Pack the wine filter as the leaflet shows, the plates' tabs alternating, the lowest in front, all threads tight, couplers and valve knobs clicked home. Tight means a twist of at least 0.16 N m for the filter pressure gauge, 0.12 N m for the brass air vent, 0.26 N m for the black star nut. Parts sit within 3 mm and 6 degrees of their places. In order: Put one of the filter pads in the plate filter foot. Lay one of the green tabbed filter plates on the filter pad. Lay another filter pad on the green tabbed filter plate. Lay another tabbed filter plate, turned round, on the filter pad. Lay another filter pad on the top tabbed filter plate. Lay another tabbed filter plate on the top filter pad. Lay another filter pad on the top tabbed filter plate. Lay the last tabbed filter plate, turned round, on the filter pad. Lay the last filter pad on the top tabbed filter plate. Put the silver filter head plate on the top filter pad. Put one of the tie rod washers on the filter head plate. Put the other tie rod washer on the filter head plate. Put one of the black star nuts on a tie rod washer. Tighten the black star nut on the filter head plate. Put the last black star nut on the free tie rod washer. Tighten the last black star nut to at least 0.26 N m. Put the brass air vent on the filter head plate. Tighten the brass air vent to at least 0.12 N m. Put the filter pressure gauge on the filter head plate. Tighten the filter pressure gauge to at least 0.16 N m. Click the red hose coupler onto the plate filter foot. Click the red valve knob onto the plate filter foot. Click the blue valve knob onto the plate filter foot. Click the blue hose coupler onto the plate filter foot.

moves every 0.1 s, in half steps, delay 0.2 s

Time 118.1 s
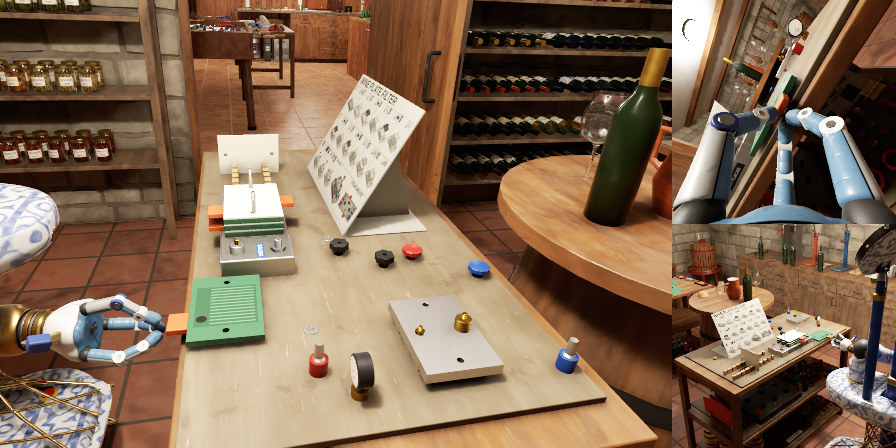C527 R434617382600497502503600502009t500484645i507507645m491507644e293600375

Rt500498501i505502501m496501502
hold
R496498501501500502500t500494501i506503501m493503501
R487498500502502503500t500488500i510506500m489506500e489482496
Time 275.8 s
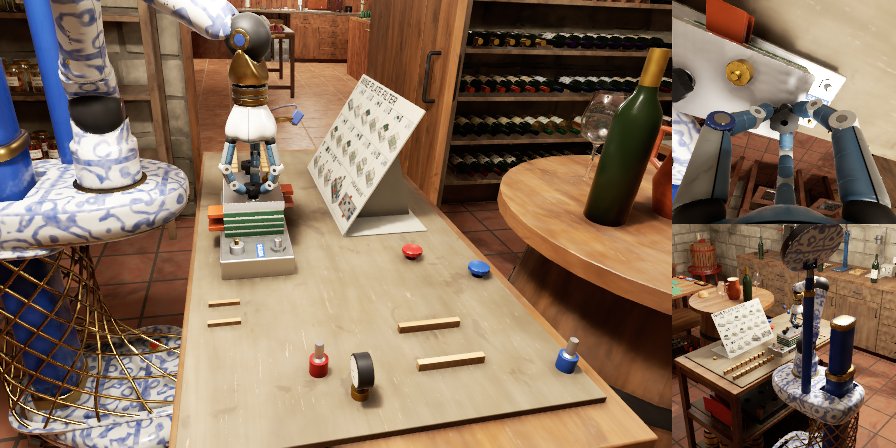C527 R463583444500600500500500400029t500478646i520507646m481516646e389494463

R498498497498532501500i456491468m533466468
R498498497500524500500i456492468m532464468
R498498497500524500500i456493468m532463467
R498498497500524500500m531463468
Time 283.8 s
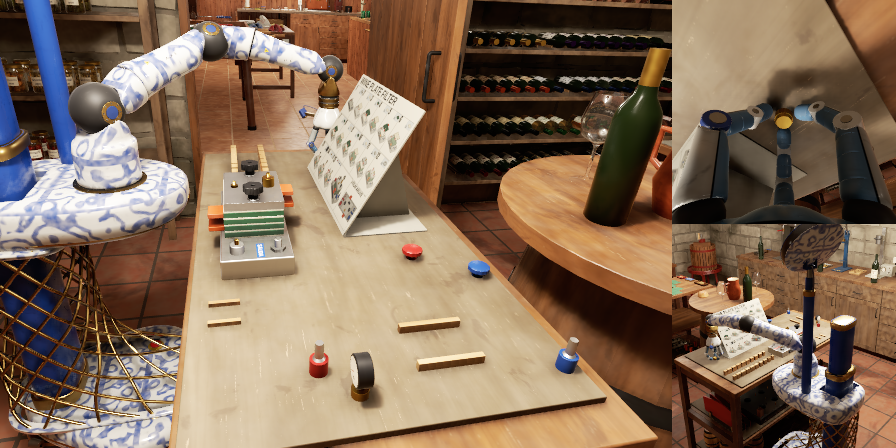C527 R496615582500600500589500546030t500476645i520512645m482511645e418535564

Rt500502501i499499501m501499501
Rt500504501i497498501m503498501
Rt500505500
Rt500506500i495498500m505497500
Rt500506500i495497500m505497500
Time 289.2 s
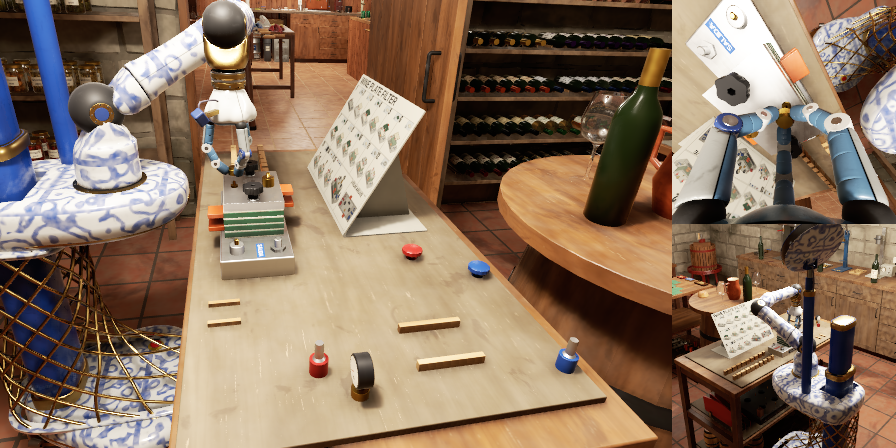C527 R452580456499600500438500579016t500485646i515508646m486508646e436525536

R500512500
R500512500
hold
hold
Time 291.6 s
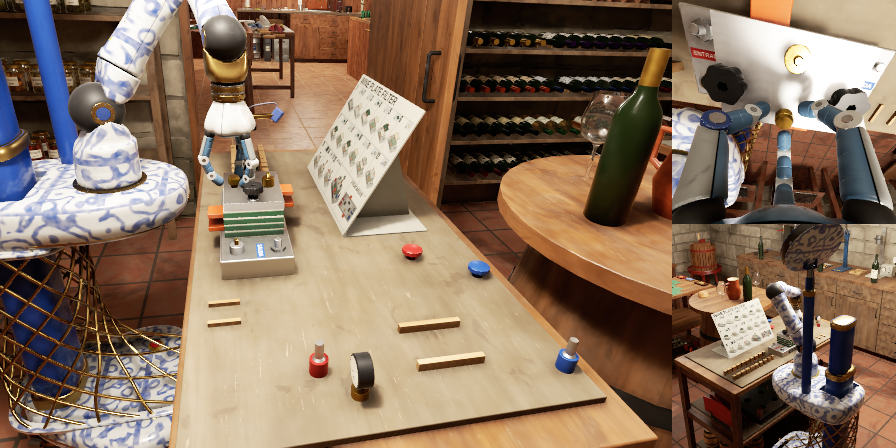C527 R451585457500600500497500400038t500473647i523513647m477514647e413497524

hold
R500500500500496500500
hold
hold
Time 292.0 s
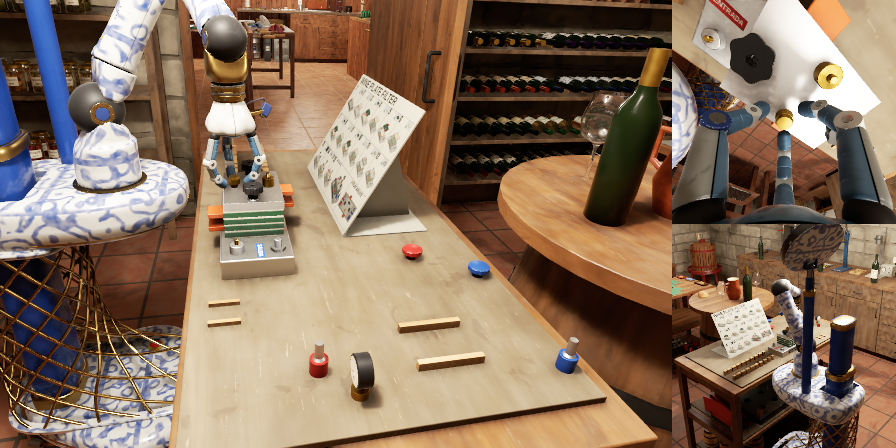C527 R451585457500600500538501408038t500473647i523513647m477514647e408492518

R500498500500502500500t500503500i497498500m502498500
R500498500500504500500t500506500i495497500m504497500
R500500500500506500500i495497500m504497500
R500500500500506500500t500506500i495497500m505498500
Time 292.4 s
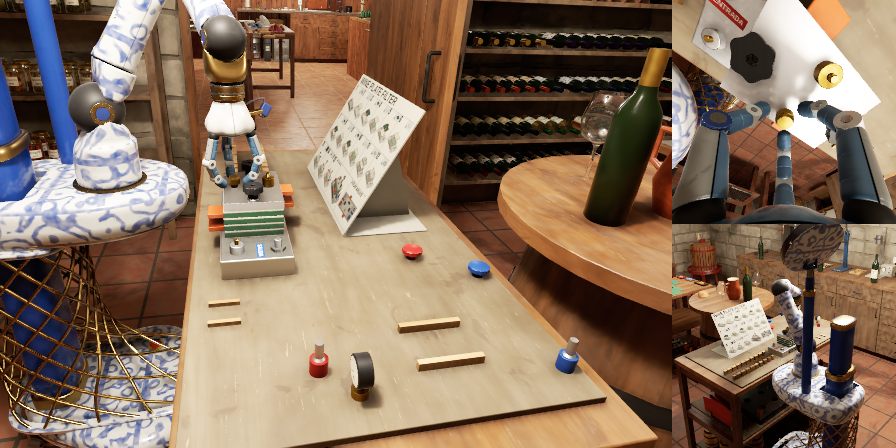C527 R451585457500600500537500407035t500474647i522513647m478513647e408492518

R500500500500510500500t500506500i495497500m505498500
R500500500500514500500t500506500i495497500m505498500
R500500500500528500500t500506500i499500500m505497500
R500500500500544500500t500501500i499500499m505497500
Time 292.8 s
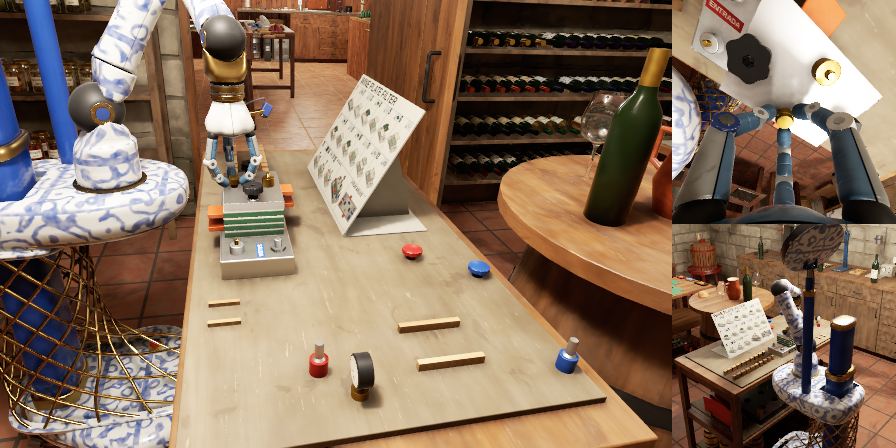C527 R451585457500600500532500405022t500482647i517509647m483510647e408492519

R500500500501570502500t500506497i491496496m506496497
R502502499501592502500t500516491i477488487m518488488
R502502499501604502500t500526485i468482477m528482478
R500500500498608501500t500530481i465479471m532479472
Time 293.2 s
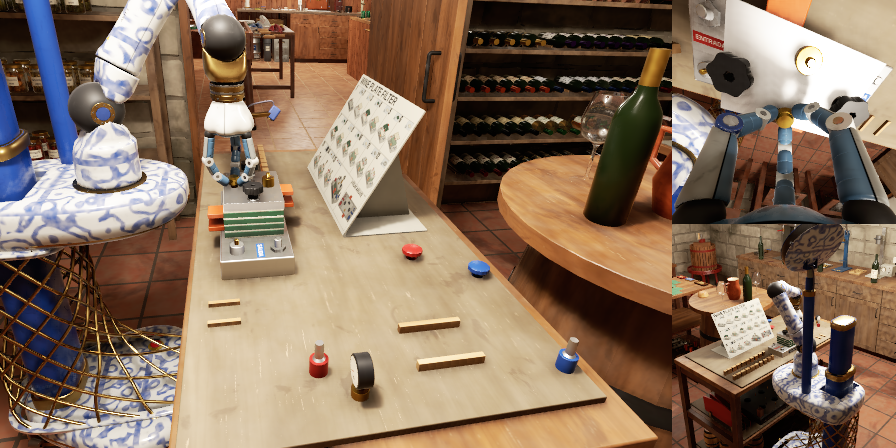C527 R451585457500600501493501400018t500484647i516509647m486509647e412495523

R500500500498608501500t500529481
R500500500501606502500i467480472
R500500500501606502500i467479472
R500500500501606502500
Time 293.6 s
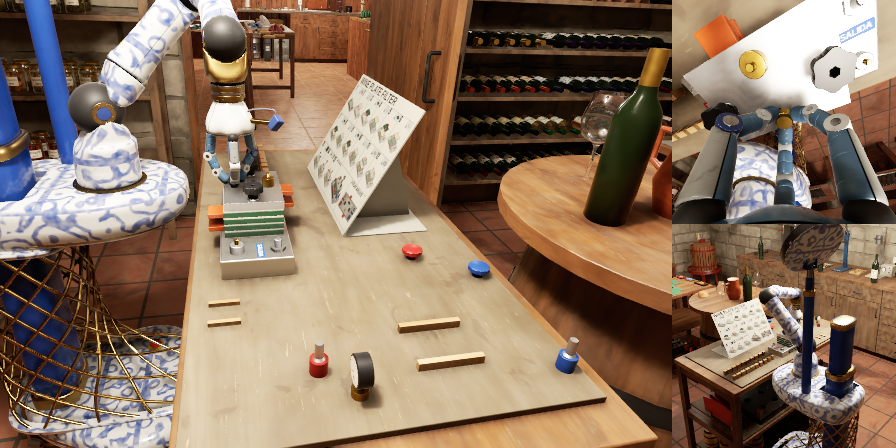C527 R451585457500600500425500434015t500485646i513508646m488509646e421504530

R500498500501606502500e539552519
R499498498501608502500
R499500498501608502500
R499500498500600500500
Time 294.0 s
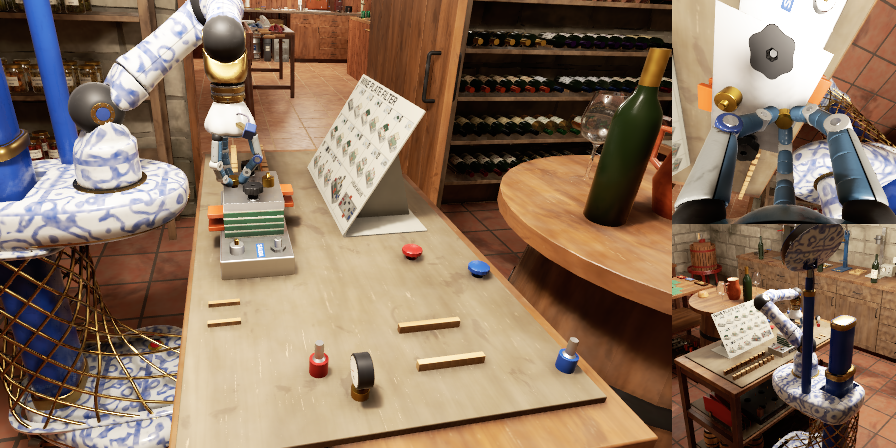C527 R451585457500600501400500505015t500485646i514508646m488509646e428514534

R500498500500564500500m530478473
hold
R499500498501504502500t500526483i470480475m527479476
Rt500521488i477483483m521482483
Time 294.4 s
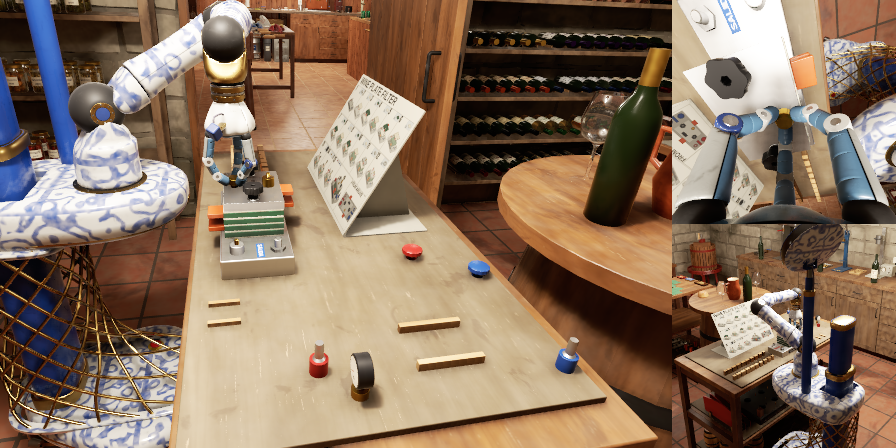C527 R451585457501600500419500558015t500485646i513508646m488509646e434522537

hold
Rt500518491i481486487m518486487
R500498500500498500500t500506497i493495496m507495496
R500498500500494500500t500500499i500501500m500501500
R500500500500488500500t500499500i501501500m499501500
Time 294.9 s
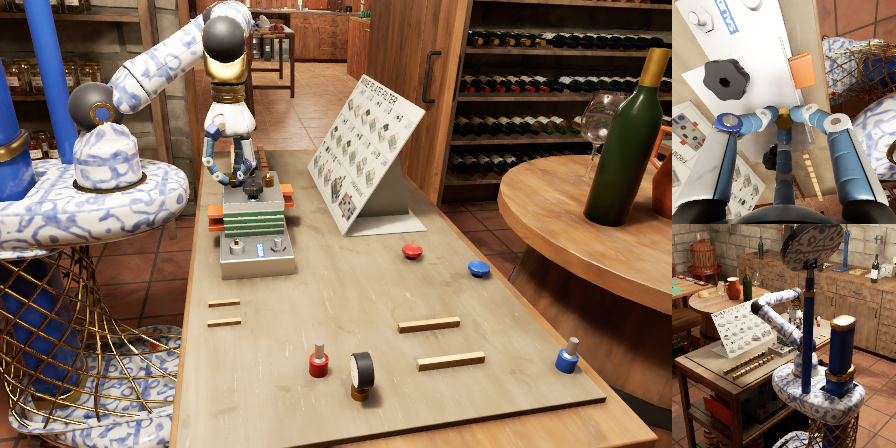C527 R451585457500600500419500559015t500484647i514508646m487509646e434522536

R500500500500480500500t500499500i501501500m499501500e499496498
R500500500500462500500t500498500i502500500m499501500
R500500500500442500500t500495500i505502500m496503500
R500500500499418498500t500492500i507503500m494503500
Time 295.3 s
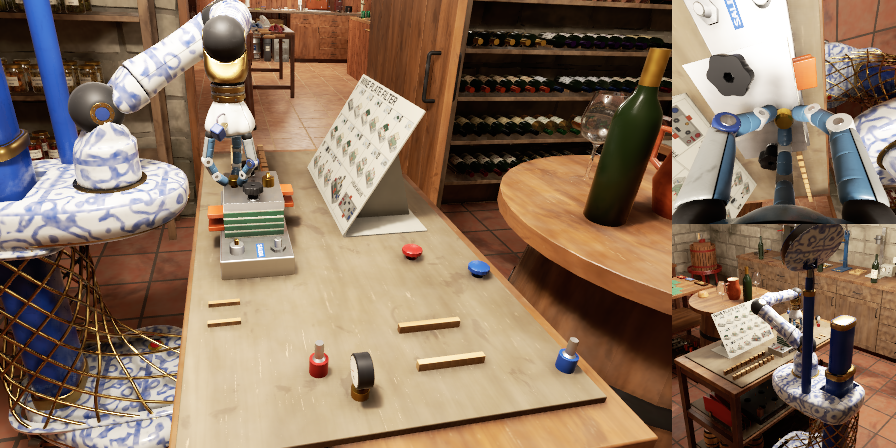C527 R451585457500600500413500549020t500482647i515510647m485510647e433522536

R500500500499400498500t500494500e470456490
R500498500499392498500i503501500m496501500
R500498500499390498500
R498498501500390500500
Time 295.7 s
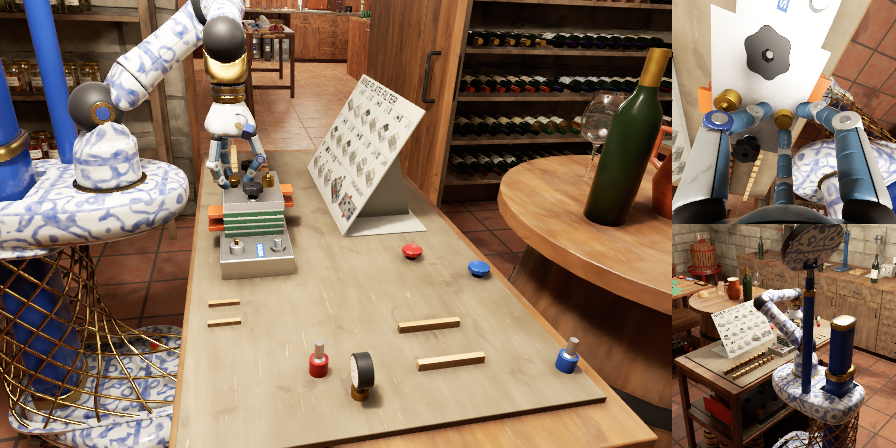C527 R451585457500600500401500489034t500475647i522513647m480513647e429514535

R498500501500390500500e462456476
R500500500499390498500
R500498500499390498500
R500498500499390498500
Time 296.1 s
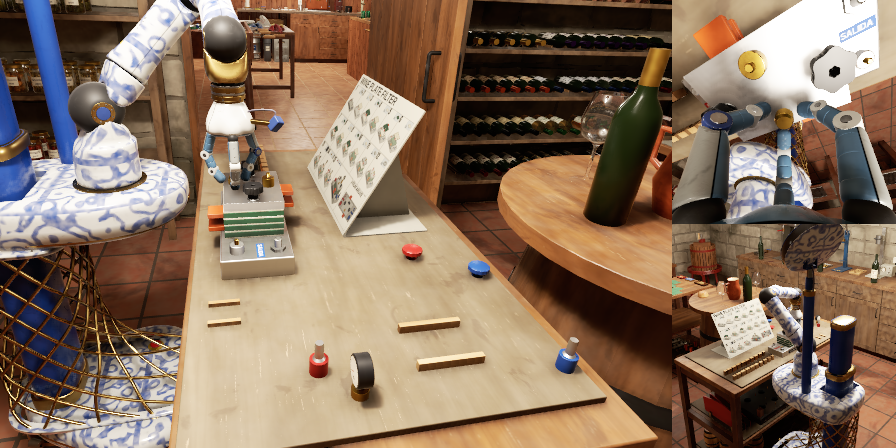C527 R451585457500600500438500421035t500475647i522513647m478513647e421504530

R500498500500390500500
R500498500500390500500
R500498500499398498500
R500500500500434497500
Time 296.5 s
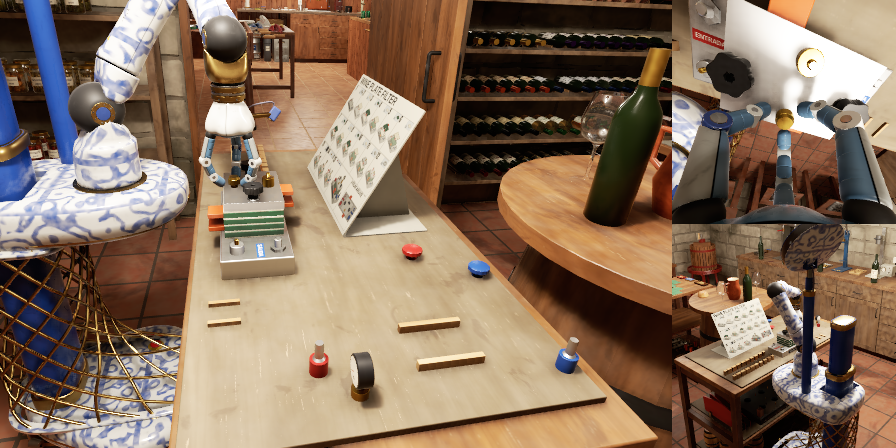C527 R451585457499600500514500401035t500475647i522513647m478513647e412495523

hold
hold
hold
R500498500500502500500t500503500i497498500m502499500
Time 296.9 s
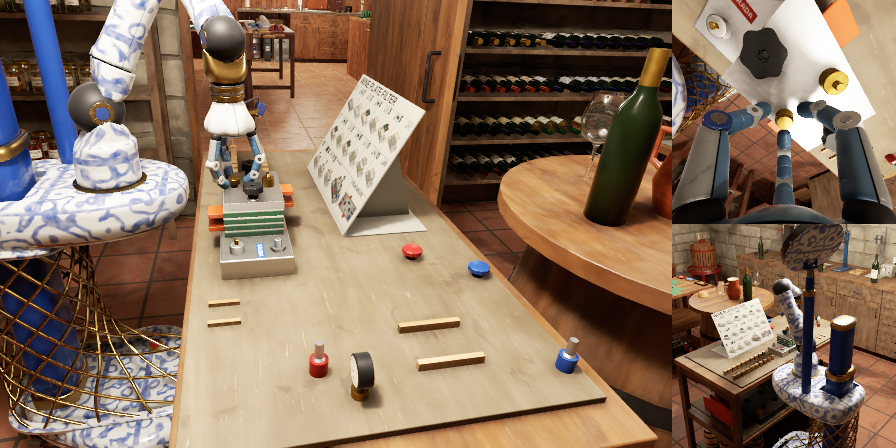C527 R451585457500600500551500414035t500475647i522513647m478513647e407491517

R500500500500504500500t500505500i495497500m504497500
R500500500500506500500t500505500
R500500500500506500500t500505500i495497500m504497500
R500500500500508500500t500505500i495497500m505498500
R500500500501514502500t500505500i495497500m505498500
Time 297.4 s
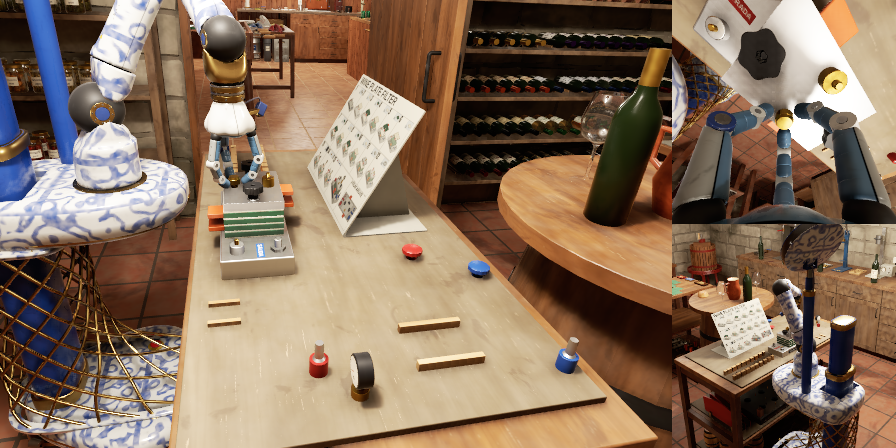C527 R451585457500600500548500413027t500479647i518511647m481511647e407491518

R500500500501528502500t500505500i495497500m505498500
R500500500500546500500t500505498i493496496m506496497
R500500500498572501500t500516491i479489486m519488487
R499500498500596503500t500525484i467483474m530481475
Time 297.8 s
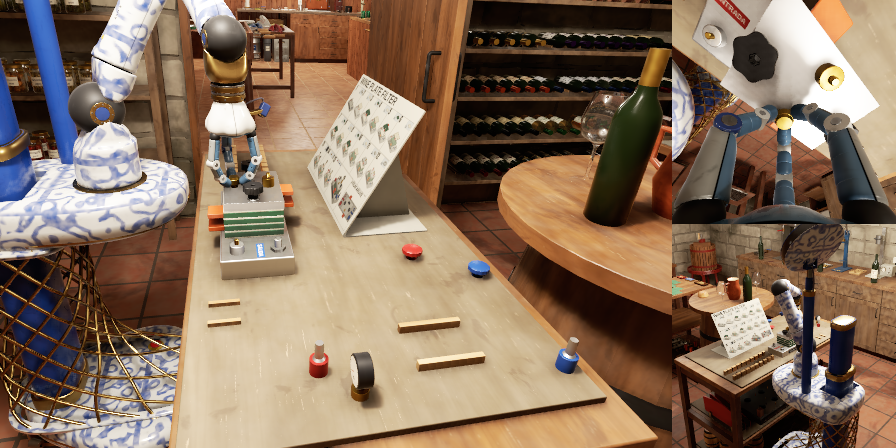C527 R451585457500600501538501408019t500483647i516508648m485509647e408492519

R500500500501608502500t500528481i464482470m533480471
R499498498500610500500t500527483i465483472m532480473
R497498500500610500500t500526483i465484472m532479473
R497498500501610502500i464485472
